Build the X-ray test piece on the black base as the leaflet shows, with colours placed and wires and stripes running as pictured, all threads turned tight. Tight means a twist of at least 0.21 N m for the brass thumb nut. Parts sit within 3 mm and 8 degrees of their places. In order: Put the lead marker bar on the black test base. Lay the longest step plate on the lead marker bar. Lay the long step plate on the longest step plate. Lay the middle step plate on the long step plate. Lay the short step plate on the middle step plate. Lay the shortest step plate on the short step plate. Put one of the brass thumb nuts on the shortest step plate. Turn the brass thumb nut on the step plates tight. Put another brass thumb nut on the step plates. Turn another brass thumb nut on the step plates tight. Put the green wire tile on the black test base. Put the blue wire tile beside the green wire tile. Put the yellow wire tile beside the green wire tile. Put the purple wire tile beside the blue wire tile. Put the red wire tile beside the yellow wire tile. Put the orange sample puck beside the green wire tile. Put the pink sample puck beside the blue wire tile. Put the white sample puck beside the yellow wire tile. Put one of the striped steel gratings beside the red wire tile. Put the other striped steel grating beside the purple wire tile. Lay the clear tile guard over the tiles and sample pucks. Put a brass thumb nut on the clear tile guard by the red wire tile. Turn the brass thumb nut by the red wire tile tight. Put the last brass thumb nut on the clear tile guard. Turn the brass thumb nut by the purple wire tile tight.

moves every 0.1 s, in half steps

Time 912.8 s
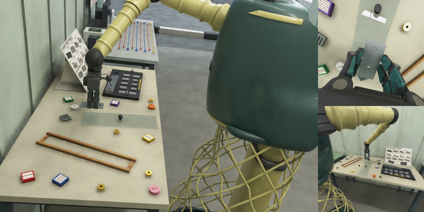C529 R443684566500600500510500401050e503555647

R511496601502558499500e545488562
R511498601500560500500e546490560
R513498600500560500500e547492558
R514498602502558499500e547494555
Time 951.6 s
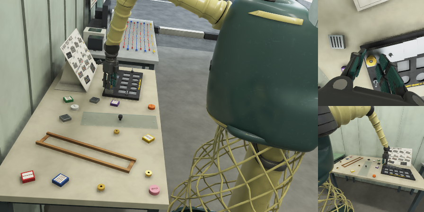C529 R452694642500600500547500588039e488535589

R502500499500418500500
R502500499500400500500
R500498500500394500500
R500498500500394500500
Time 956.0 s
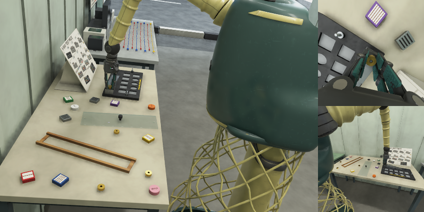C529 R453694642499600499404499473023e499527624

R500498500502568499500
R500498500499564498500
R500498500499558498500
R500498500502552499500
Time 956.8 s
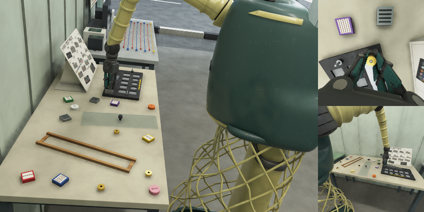C529 R453694642499600499419500558023e495528612

R500498500500550500500
R500498500502544499500
R500498500502530499500
R500498500500522500500
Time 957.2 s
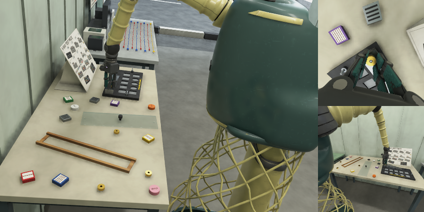C529 R453694642500600500436500576023e493529607

R500498500500518500500
R500498500500518500500
R500498500500518500500
R500498500500518500500
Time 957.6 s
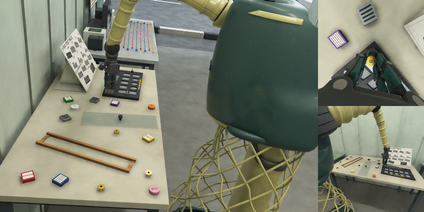C529 R453694642500600499446501584023e492530605

R500498500500520500500
R500498500501520502500
R500498500503518501500
R500498500502518499500
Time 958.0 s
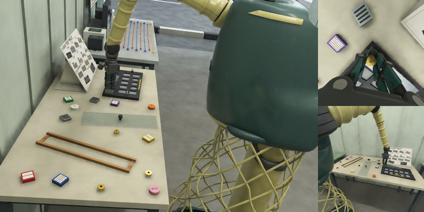C529 R453694642500600500457500590024e492530603

R500500500500494500500
hold
hold
hold
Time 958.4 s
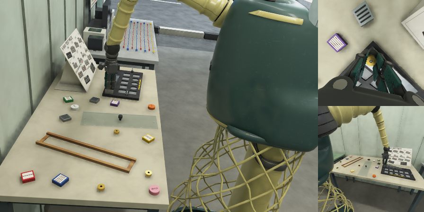C529 R453694642500600499454500589023e492530604

hold
R500500500500500500510
R500500500500500500509
hold
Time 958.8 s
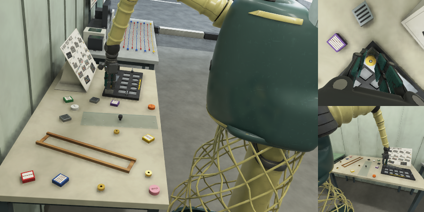C529 R453695642500600499454500589032e492530604

hold
hold
hold
R501488497
R501474494500498500500
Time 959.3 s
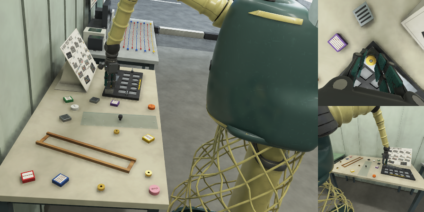C529 R453693642500600499453500588032e492529603

R502462482500494500500
R505460465500488500500
R507468439500480500500
R508480417500472500500
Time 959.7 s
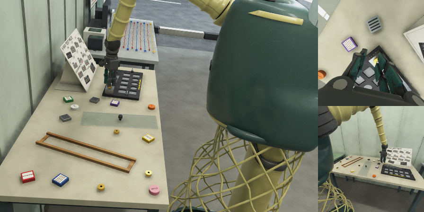C529 R454686632499600499443500582032e494522599

R510492401500466500500
R511496396500462500503
R511498393500462500500
R511498393500462500500
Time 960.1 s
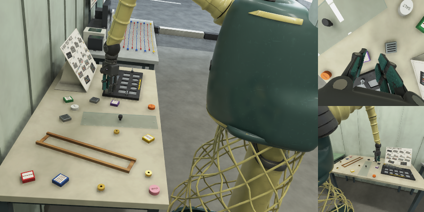C529 R456685610499600500423499563035e496516588

R513500392499462498500
R511500393499462498500
R511500393500464500500
R511498393498464501500
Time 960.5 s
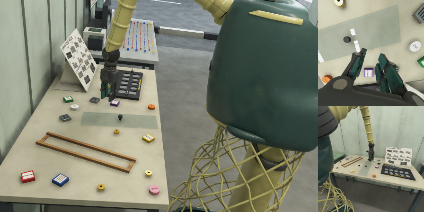C529 R459685587499600500408499539035e496514574

R513498392497462499500
R511500400500464500500e507496447
R506500438500478500500e504496478
R502500479e500498517
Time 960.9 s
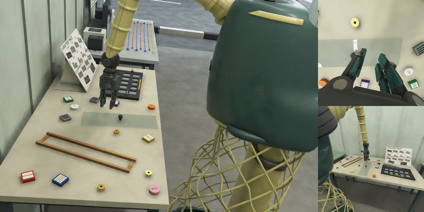C529 R461685569499600500402499519035e498513564

R500500500e498498536
Re497498538
Re498498536
Re498500533
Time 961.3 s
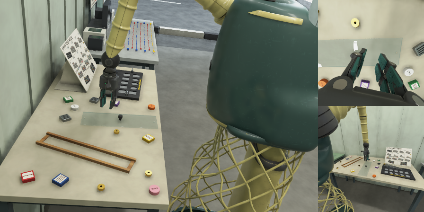C529 R461685570500600499402500520035e497513571

Re499500530
Re499500530
Re498502533
Re498502533
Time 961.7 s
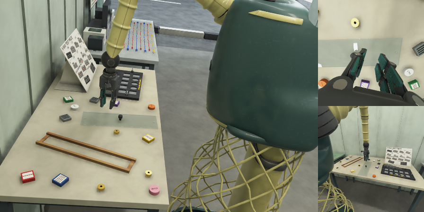C529 R461685570500600499402500520035e497513577

R502500499500500500503e500502532
R504500471500490500500e500502510
R509500428500474500500e499502467
R510498398500464500500e500500437
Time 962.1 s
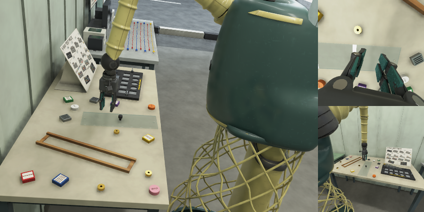C529 R462685560500600499400500507038e497513578

R514498389500462500500e502502426
R512498390500462500500e503504427
R511500393500462500500e504506432
R511500396500462500500e506506438
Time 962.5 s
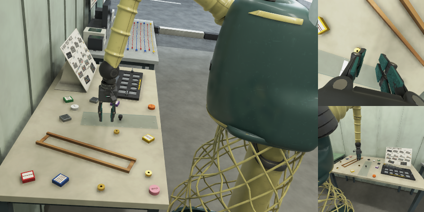C529 R465685537500600500402500479038e498514562

R511500393500464500503e504508446
R513498392500464500500e499514467
R513500392498462501500e493520486
R511500396498462501500e486528500
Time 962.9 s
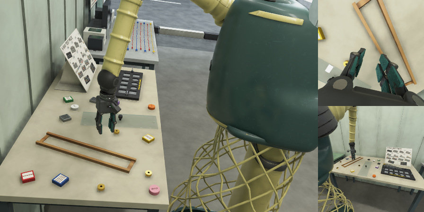C529 R467685516500600500411500455041e498517553

R511500396499462498500e479538512
R511500393500462500500e474550518
R513502392500462500500e468562524
R512500394498464501500e466572525
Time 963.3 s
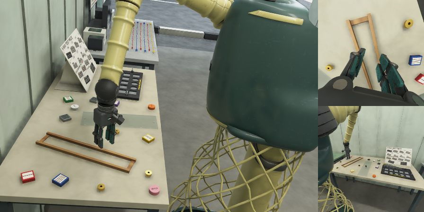C529 R470685490500600501430500429041e492527556

R512500394498464501500e467584523
R512502394498462501500e468596517
R511502393499462498503e471606508
R512504397500464500500e476614500
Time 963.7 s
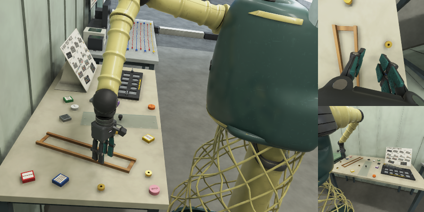C529 R473685467500600500452500412044e486547559

R512510404498466501500e484606484
R510518423498472501500e493588478
R508526444498480501500e497572475
R505528465498488501500e500550486
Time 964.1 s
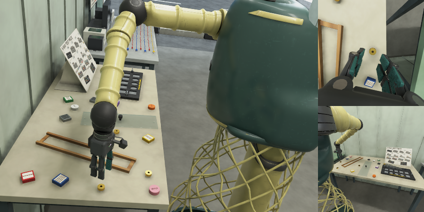C529 R474689452500600500469500405044e483567555

R504526485e499538496
R501516497e499524498
R501506502e499510506
hold
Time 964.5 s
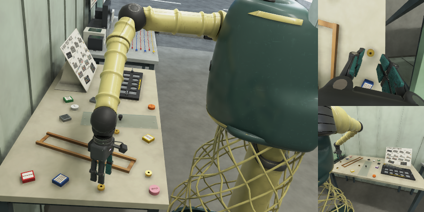C529 R475692451500600500470499405044e483573555

hold
hold
R500500500
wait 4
R500500500
hold
hold
R500520500
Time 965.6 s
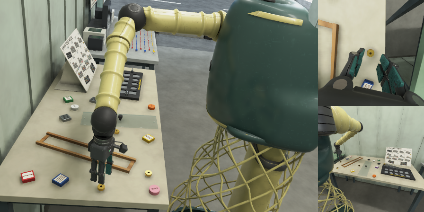C529 R475692451500600499470499405044e483573555

R501540502
R501554502502500499500e500572507
R501556502e501582512
R502548503
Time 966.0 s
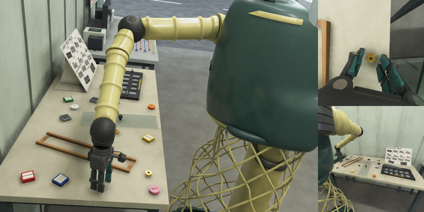C529 R475703451501600500470500405044e484585556

R503530501
R502516499
hold
hold
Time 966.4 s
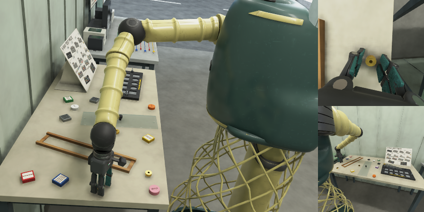C529 R475707451500600500470500405044e484588555

R500500500500500500468
hold
hold
hold
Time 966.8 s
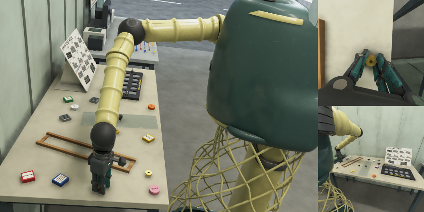C529 R475707451500600500470500405025e484588554

hold
hold
R500486500
R500470500
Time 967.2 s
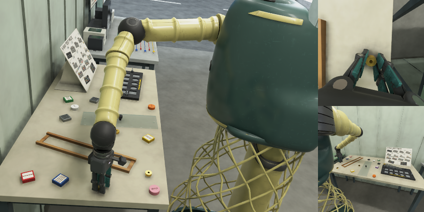C529 R475705451500600500470500405025e484587555

R499444503500498500500e495468513
R500424507e494456526
R498418521500492500500
R496422539500484500500e493442546
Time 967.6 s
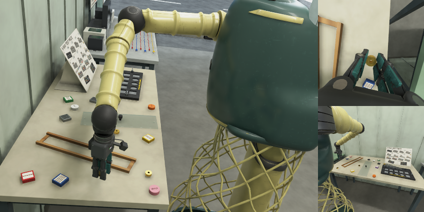C529 R474689454499600500474500403025e483577560

R494444562499474498500e493454568
R490464584501466497500e494468584
R490482602502462499500e497480594
R490494609502458499500e501480597
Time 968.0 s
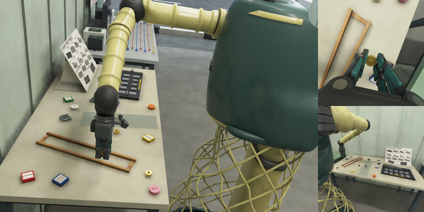C529 R473682473500600500500500400025e481569577

R490502609502456499500e505480596
R489502607500456500500e508484594
R490500609500456500500e512488596
R488500610502458499500e517482595
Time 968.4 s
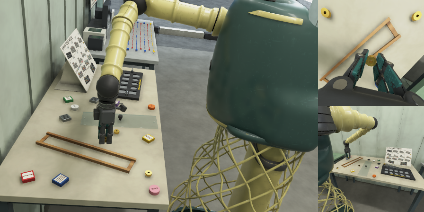C529 R470682497499600499533500406025e483565598

R488500610502458499500e520486593
R489498607502456499500e523486591
R490500609502456499500e528484590
R490502609500458500500e532484589
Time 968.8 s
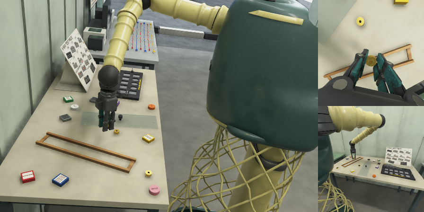C529 R467682520500600500561500421025e488562618

R489498607500458500500e534488586
R489498607502458499500e537484582
R491500608502456499500e540486579
R490500609500456500500e545492583
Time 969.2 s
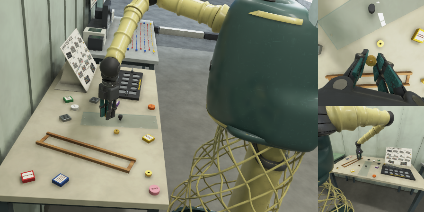C529 R465682544500600500584500445025e496559637

R489498607500458500500e547490579
R489500607500458500500e548490574
R489500607500456500500e549492568
R489498607503456501500e551490567
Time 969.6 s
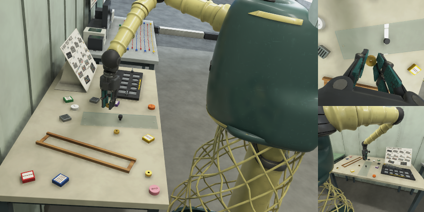C529 R462682568500600499597500475025e507557654

R490500609503458501500e552498566
R489500607500458500500e556496564
R489500607500456500500e555498559
R489498607501456502500e556500556
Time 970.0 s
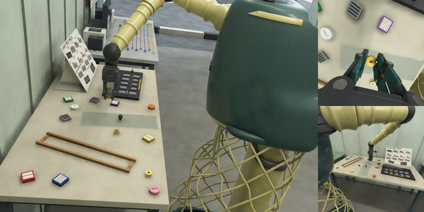C529 R460682588500600499600500503025e519557668

R489498607501456502500e556500554
R491500608502456499500e556502549
R490500609502458499500e552504544
R487500608500458500500e549506539
